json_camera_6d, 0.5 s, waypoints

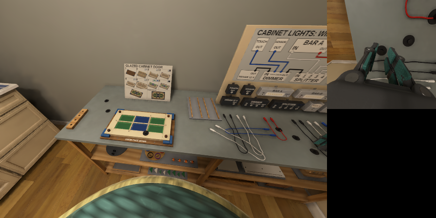R 872 199 591, -1 73 68, 38 -62 68, 28. Base. Camera 620, 0 -73 -68
{"arm": {"position": [0.872, 0.199, 0.591], "rotation": [-0.925, -0.267, 0.271, 0.380, -0.625, 0.682], "gripper": 0.028}, "base": [0.000, 0.000, 0.000]}

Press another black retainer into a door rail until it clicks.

{"arm": {"position": [0.886, 0.220, 0.608], "rotation": [-0.925, -0.261, 0.276, 0.380, -0.629, 0.678], "gripper": 0.028}, "base": [0.000, 0.000, 0.000]}
